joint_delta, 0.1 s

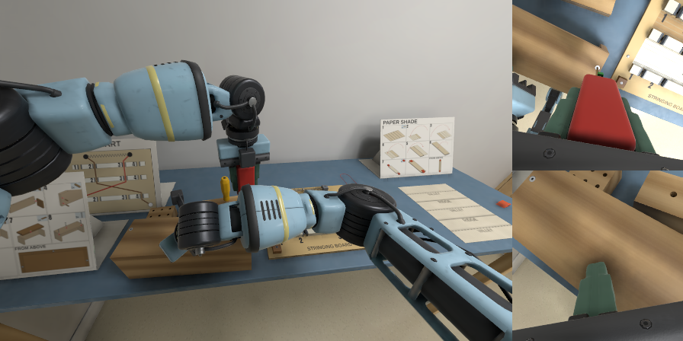R joints 96 3 -88 101 -131 72 56, 443 157 133, 43 43 -80, 71 -70 0, 0. L joints 130 5 -100 74 -67 89 77, 499 -16 270, 0 0 -100, 19 -98 0, 42. Torso joints 471. Base. Camera 156 -10 548, 82 -8 -57, -10 -99 0

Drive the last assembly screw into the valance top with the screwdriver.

R491494490483505495493500 L505500504495502506494490 B500500500
